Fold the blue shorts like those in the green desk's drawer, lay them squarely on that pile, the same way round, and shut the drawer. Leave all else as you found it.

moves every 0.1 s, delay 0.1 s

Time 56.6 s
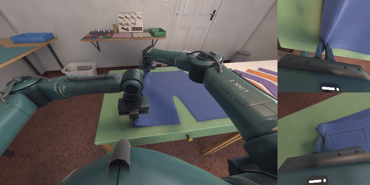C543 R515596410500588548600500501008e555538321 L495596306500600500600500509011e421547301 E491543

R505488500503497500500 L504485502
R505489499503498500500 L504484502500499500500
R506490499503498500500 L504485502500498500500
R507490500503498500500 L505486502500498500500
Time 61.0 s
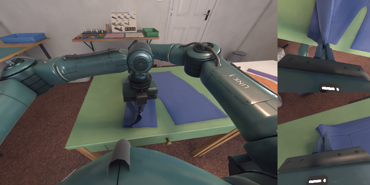C543 R493585405495582557600499509008e547532320 L501580308500600500599500514011e427536303 E491543

R497500499 B500497500
hold
hold
hold
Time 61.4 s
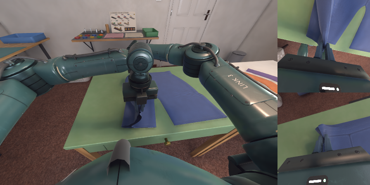C543 R492585405495582557600499509008e547532320 L501580308500600500599500514011e427536303 E491543

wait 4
R500499500 L500494500
R501499500 L501489501
R502498500 L501485501
R502498500 L501483501e502484499
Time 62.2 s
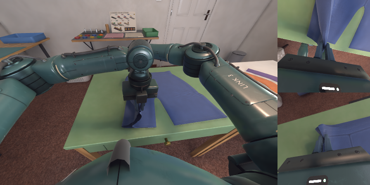C543 R492585405495582557600499509008e547531320 L501578309500600500599500514011e427535303 E491543

R502497501 L501481501e500475497
R502497501 L501481501
R503498501 L501481501
R502498500 L501482501
